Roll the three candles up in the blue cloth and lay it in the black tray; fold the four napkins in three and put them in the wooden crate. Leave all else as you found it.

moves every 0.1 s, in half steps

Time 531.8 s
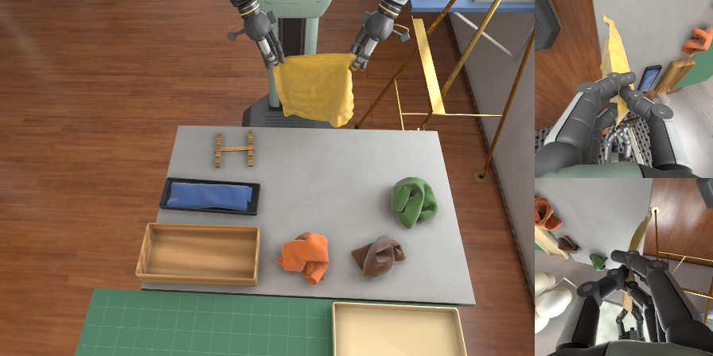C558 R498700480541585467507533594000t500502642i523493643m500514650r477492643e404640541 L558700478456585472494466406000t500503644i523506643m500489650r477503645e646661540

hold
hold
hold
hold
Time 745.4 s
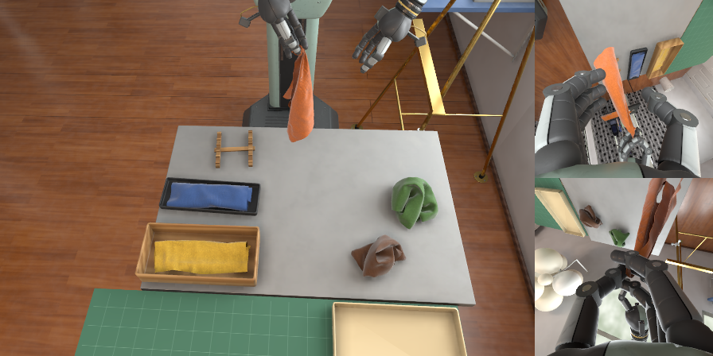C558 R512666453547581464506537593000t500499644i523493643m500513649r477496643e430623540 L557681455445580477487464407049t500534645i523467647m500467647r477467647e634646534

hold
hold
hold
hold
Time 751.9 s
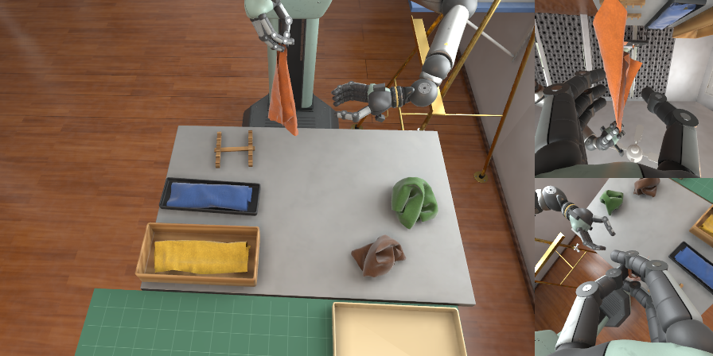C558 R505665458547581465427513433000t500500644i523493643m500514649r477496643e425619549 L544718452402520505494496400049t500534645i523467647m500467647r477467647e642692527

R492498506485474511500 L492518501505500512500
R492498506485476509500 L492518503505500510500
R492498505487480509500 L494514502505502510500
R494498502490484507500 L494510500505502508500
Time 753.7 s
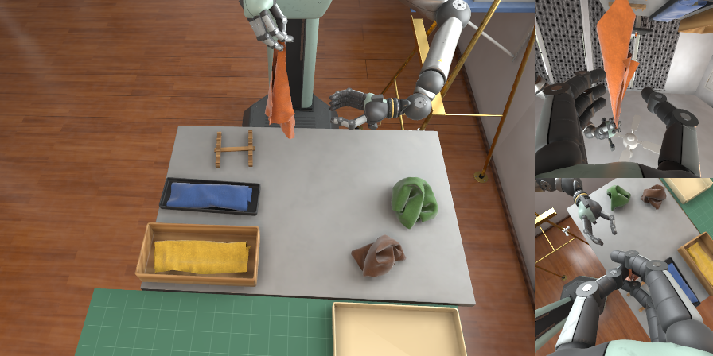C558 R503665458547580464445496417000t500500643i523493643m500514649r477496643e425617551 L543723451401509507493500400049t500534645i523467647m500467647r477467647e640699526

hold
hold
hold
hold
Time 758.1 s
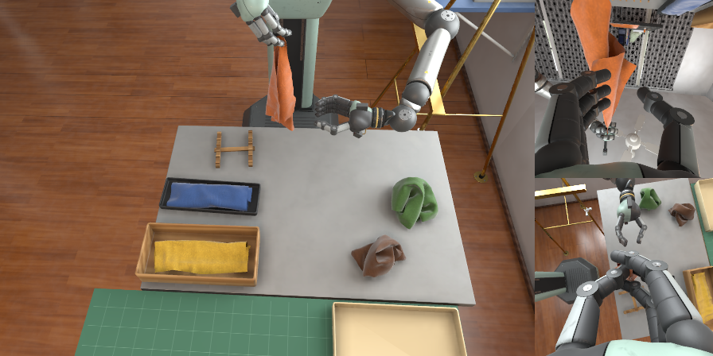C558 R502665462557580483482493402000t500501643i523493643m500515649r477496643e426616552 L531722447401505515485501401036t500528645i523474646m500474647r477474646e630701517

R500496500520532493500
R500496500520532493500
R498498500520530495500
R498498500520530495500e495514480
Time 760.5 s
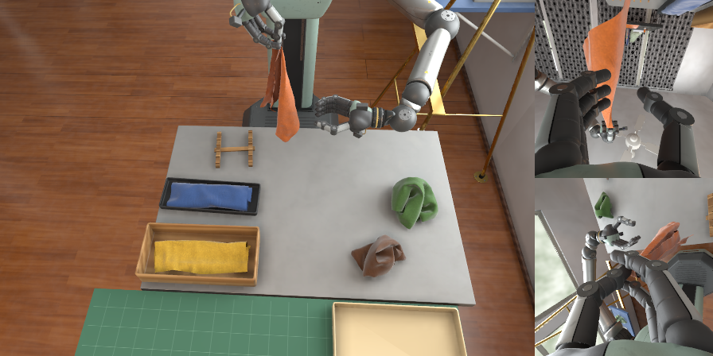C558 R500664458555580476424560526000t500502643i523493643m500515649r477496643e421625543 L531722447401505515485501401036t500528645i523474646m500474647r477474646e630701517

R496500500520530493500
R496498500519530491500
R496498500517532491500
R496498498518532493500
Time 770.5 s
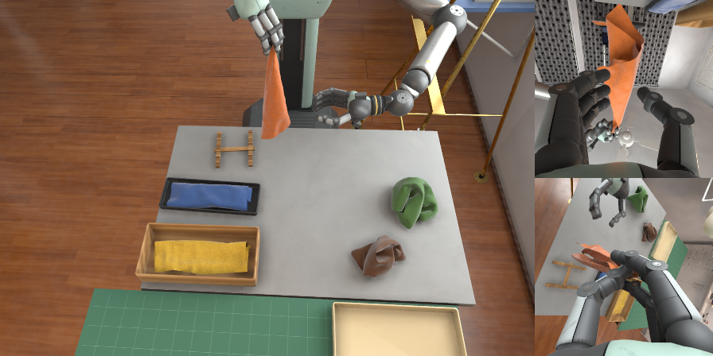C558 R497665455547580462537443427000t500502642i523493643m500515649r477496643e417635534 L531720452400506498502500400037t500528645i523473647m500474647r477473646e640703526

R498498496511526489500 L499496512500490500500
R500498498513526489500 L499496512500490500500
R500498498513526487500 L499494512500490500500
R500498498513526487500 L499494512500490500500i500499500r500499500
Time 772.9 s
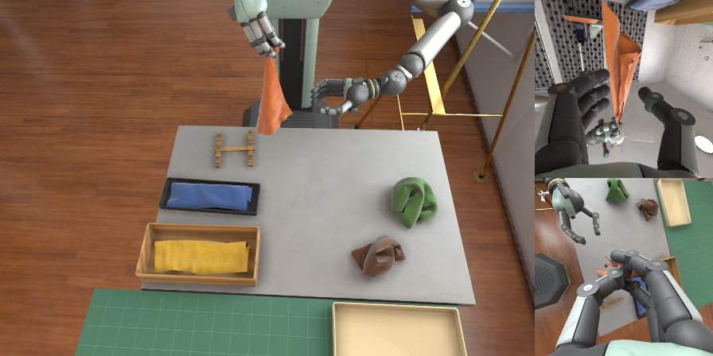C558 R497665452544580459475467409000t500502642i523493643m500515649r477496643e419637531 L530719457403505476524500403039t500529645i523473647m500473647r477473646e648704537

hold
hold
hold
hold
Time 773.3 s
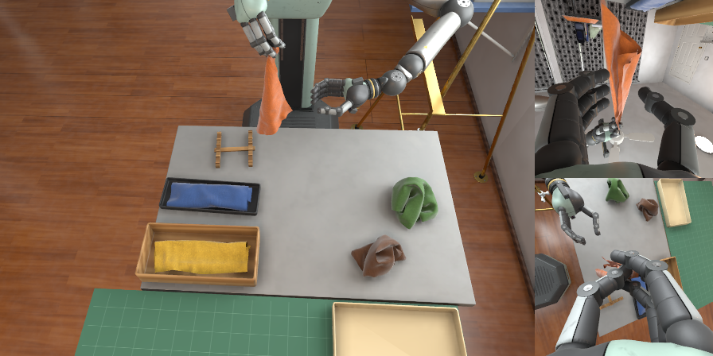C558 R497665451544580459475467409000t500502642i523493643m500515649r477496643e419637531 L530719457403505476524500403039t500529645i523473647m500473647r477473646e648704537

hold
hold
hold
hold
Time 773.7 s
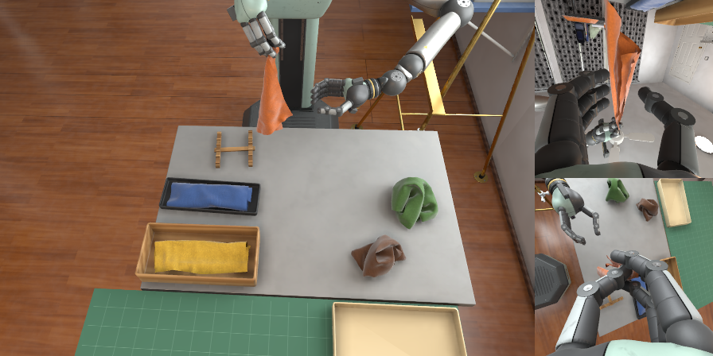C558 R497665451544580459475467409000t500502642i523493643m500515649r477496643e419637531 L530719457403505476524500403039t500529645i523473647m500473647r477473646e648704537

hold
hold
hold
hold
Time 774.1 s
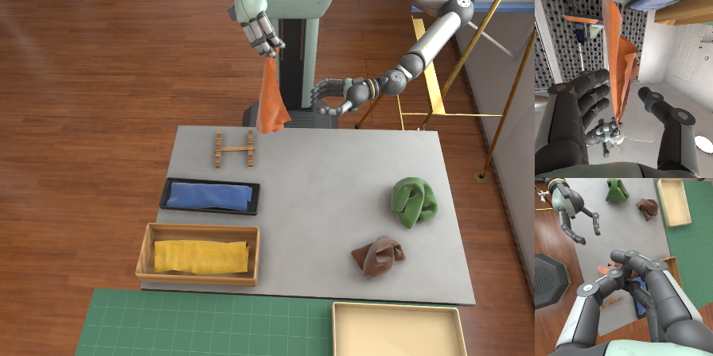C558 R497665452544580459475467409000t500502642i523493643m500515649r477496643e419637531 L530719457403505476524500403039t500529645i523473647m500473647r477473646e648704537

hold
hold
hold
hold
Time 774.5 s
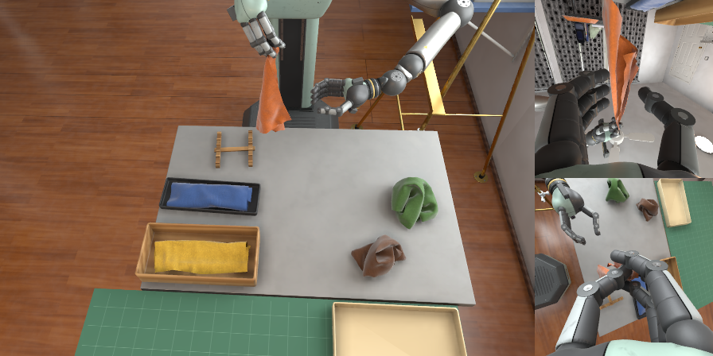C558 R497665451544580459475467409000t500502642i523493643m500515649r477496643e419637531 L530719457403505476524500403039t500529645i523473647m500473647r477473646e648704537

hold
hold
hold
hold
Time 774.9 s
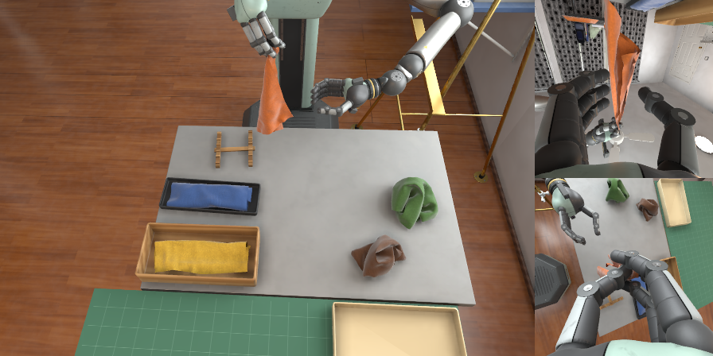C558 R497665451544580459475467409000t500502642i523493643m500515649r477496643e419637531 L530719457403505476524500403039t500529645i523473647m500473647r477473646e648704537

hold
hold
hold
hold
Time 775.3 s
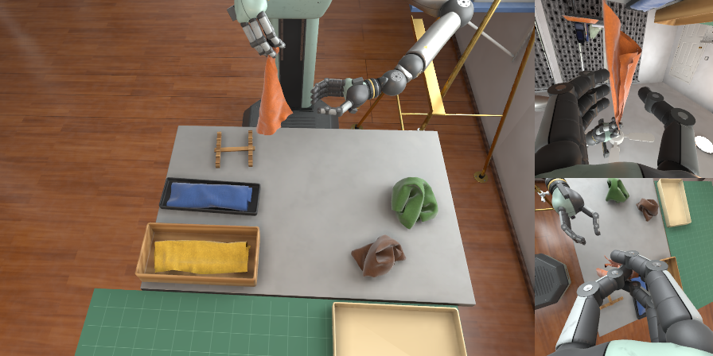C558 R497665451544580459475467409000t500502642i523493643m500515649r477496643e419637531 L530719457403505476524500403039t500529645i523473647m500473647r477473646e648704537

hold
hold
L490498501
L482498497498500502500t500499500i500501500m500501500r500501500e489500483
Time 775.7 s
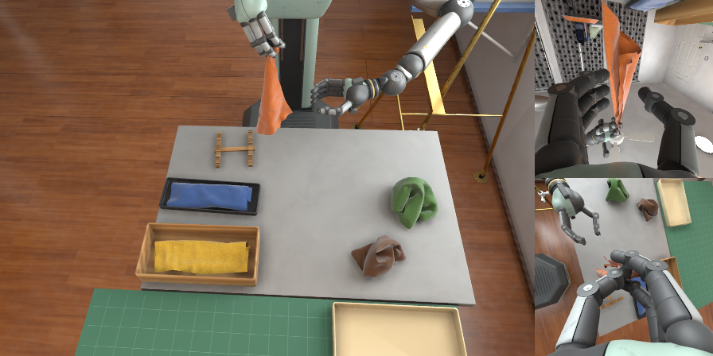C558 R497665452544580459475467409000t500502642i523493643m500515649r477496643e419637531 L530719457403505476524500403039t500529645i523473647m500473647r477473646e647704537

Re504494504 L473498492t500497500m500502500
L465498490500502504500t500499500m500501500
L459498489500502504500t500498500i500501500m500501500
L457500487498502504500t500494498i500504499m500503499r500503499
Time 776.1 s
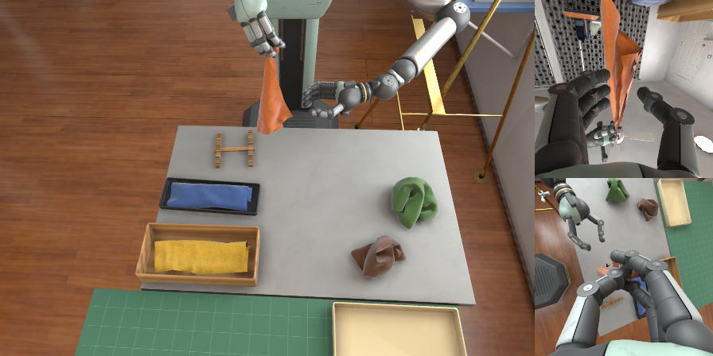C558 R497665452544580459476467409000t500502642i523493643m500515649r477496643e420636532 L523719455403502477523500403036t500528645i523473647m500474647r477473646e643705531

R498500502 L455498487498502504500t500498500i500503500m500502500r500502500
L457498489t500498500i500501500r500501500
L457498493t500494499i500503500m500503500r500503500
L462498494498500500500t500499500i500502500m500502500r500502500
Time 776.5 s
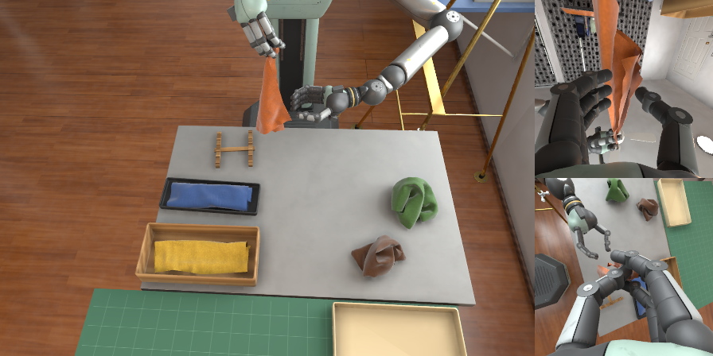C558 R497665451544580459475467409000t500502642i523493643m500515649r477496643e419637532 L515719452402500478522500402031t500525644i523476646m500476646r477475646e637708525

L470498496i500501500m500501500r500500501
L480498497500500500500t500496500i500503500m500503500r500502500
L490498499t500501501i500501500m500501500r500502500
L496498502t500497500i500502500m500502500
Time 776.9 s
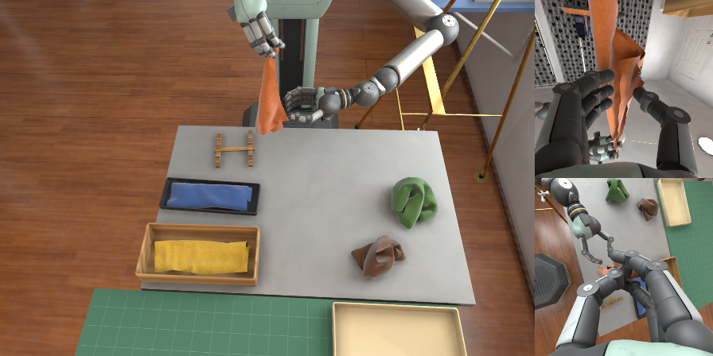C558 R497665451544580459475467409000t500502642i523493643m500515649r477496643e419637532 L509719451402500478522500402026t500522644i523479646m500478646r477477646e634709522

Lt500502500i500499500m500499500
Lt500502500
hold
hold
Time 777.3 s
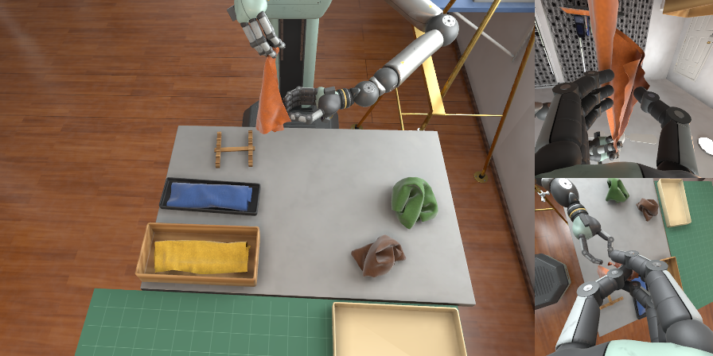C558 R497665452544580459475467409000t500502642i523493643m500515649r477496643e419637532 L509719451402500478522500402027t500523644i523478646m500478646r477478646e634709522

hold
hold
hold
hold
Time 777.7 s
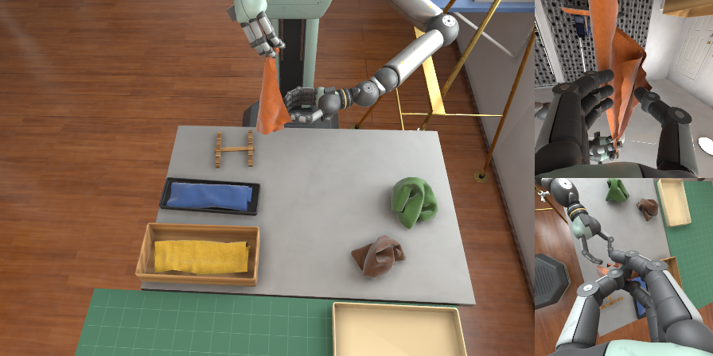C558 R497665451544580459475467409000t500502642i523493643m500515649r477496643e419637532 L509719451402500478522500402028t500524644i523478646m500478646r477478646e634709522

hold
hold
hold
hold
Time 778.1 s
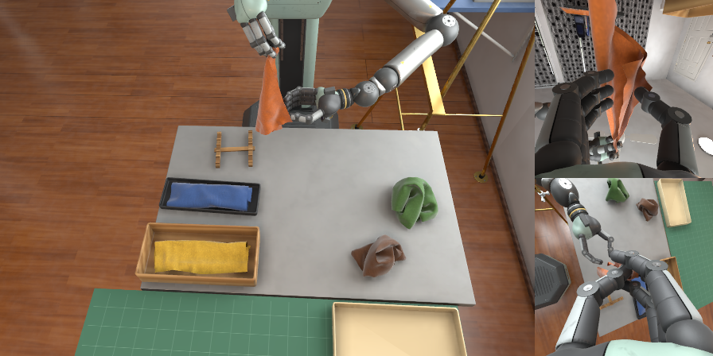C558 R497665451544580459475467409000t500502642i523493643m500515649r477496643e419637532 L509719451402500478522500402028t500524644i523478646m500478646r477478646e634709522

hold
hold
hold
hold
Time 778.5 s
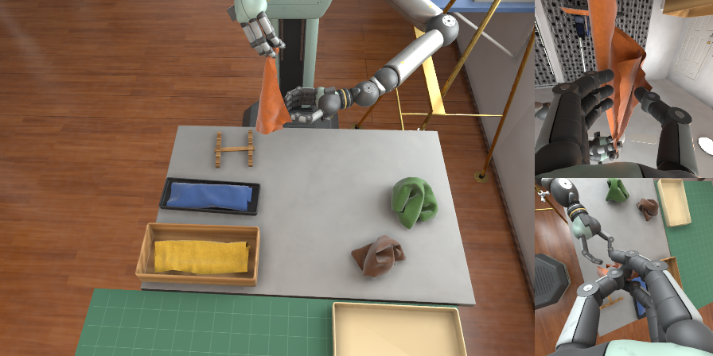C558 R497665451544580459475467409000t500502642i523493643m500515649r477496643e419637532 L509719451402500478522500402028t500524644i523478646m500478646r477478646e634709522

hold
hold
hold
hold
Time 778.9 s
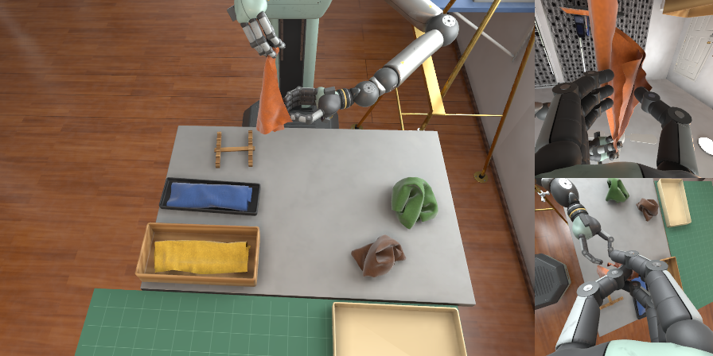C558 R497665451544580459475467409000t500502642i523493643m500515649r477496643e419637532 L509719451402500478522500402028t500524644i523478646m500478646r477478646e634709522

hold
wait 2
L506498506
L517498509
L527498512
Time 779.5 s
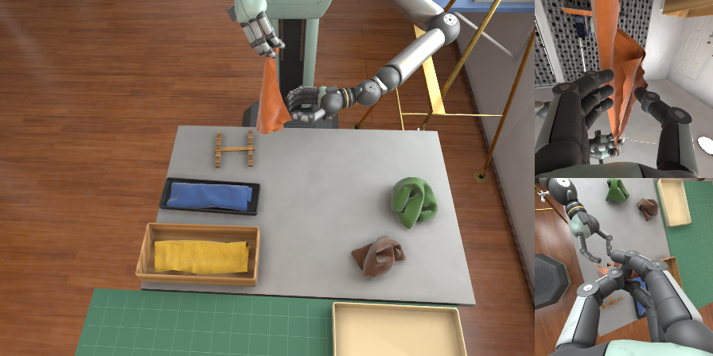C558 R497665451544580459475467409000t500502642i523493643m500515649r477496643e419637532 L511719452402500478522500402028t500524644i523478646m500478646r477478646e635709523

L533498516t500503500i500497500m500498500r500497500
L533498512
L532498506m500498500
L528498502t500502500i500498500m500497500r500498500
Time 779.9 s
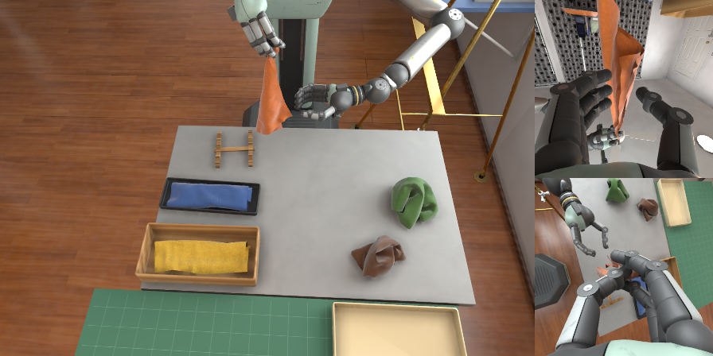C558 R497665452544580459475467409000t500502642i523493643m500515649r477496643e419637532 L519718453402500478522500402033t500526644i523475646m500476646r477475646e640708528

L520498501
L510500501
hold
hold
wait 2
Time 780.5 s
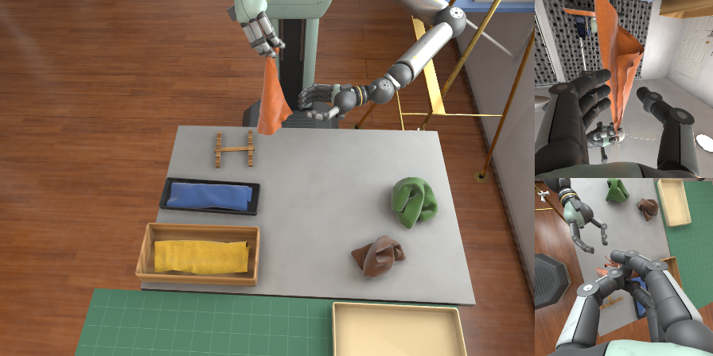C558 R497665451544580459475467409000t500502642i523493643m500515649r477496643e419637532 L521719453402500478522500402036t500527644i523474646m500474646r477474646e641708530

L494498500500494500500
L488498499500488500500
L482498499500482500500
L476496498500480500500
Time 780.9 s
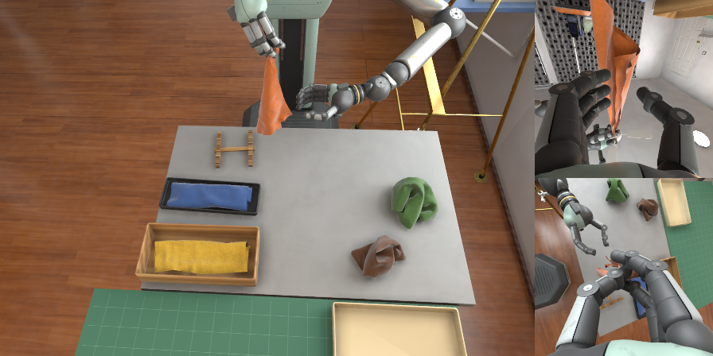C558 R497665451544580459476467409000t500502642i523493643m500515649r477496643e419637532 L519719453404500470530500404036t500527644i523474646m500474646r477474646e641709530

L472496494500486500500e487504487
L469498492500492500500e481504479
L471498490498494500500e481506479
L473500492500494500500
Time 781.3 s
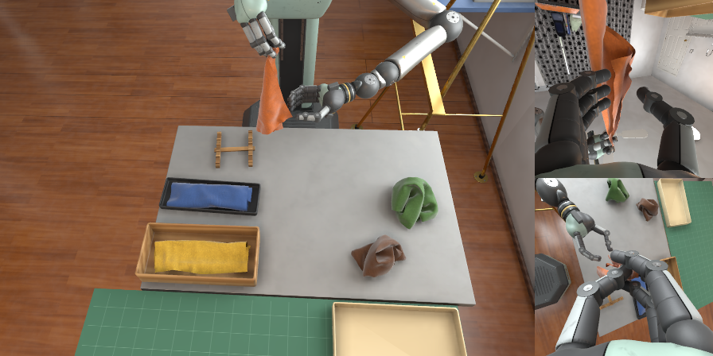C558 R497665451544580459475467409000t500502642i523493643m500515649r477496643e419637532 L513719450407500463537500407036t500527644i523474646m500474646r477474646e638710527

L480498495
L484498499500498500500
L492498501
hold
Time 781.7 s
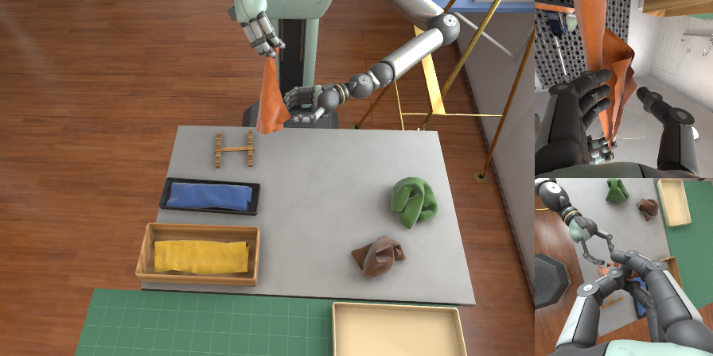C558 R497665452544580459476467409000t500502642i523493643m500515649r477496643e420637532 L510719449408500461539500408036t500527644i523474646m500474646r477474646e636711525

hold
hold
hold
hold
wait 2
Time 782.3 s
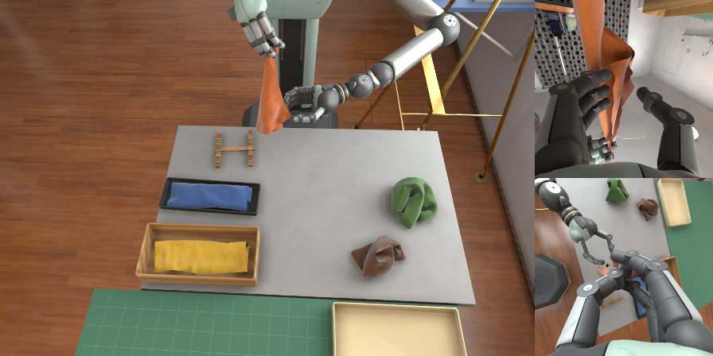C558 R497665451544580459475467409000t500502642i523493643m500515649r477496643e420637532 L509719449408500461539500408036t500527644i523474646m500474646r477474646e636711525

hold
hold
hold
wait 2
L500498500t500499500i500501500m500501500r500501500
